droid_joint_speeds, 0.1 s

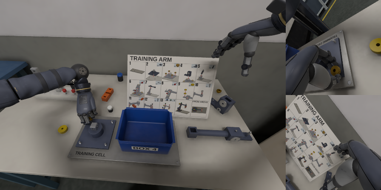R joints 107 63 -69 110 92 -88 29, 491 -260 332, 0 0 -100, 94 34 0, 96, tips 15 -12 123, 21 106 124, 4 106 125, -13 107 122, -28 104 102. L joints 87 48 -98 85 118 -102 -128, 455 274 41, 0 -2 -100, 97 26 0, 19, tips 16 -29 124, 23 -64 125, 5 -63 125, -10 -42 56, -22 -42 51. Torso joints 571. Base. Head 2 44. Camera 132 3 526, 71 3 -70, 4 -100 0

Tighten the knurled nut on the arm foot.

[0.06, -0.05, 0.02, -0.09, 0.04, -0.07, -0.03, 0.00, 0.000, 0.000, 0.000, 0.000, 0.000, 0.000, 0.000, 0.000, 0.000, 0.000, 0.000, 0.000, 0.000, 0.000, 0.000, 0.49, -0.34, -0.63, 0.33, -0.42, -0.30, -1.47, 0.95, 0.000, 0.000, 0.000, 0.000, 0.000, 0.000, 0.000, 0.000, 0.000, 0.000, 0.000, 0.000, 0.000, 0.000, 0.000, -0.038, 0.000, 0.000, 0.00, 0.00, 0.00]
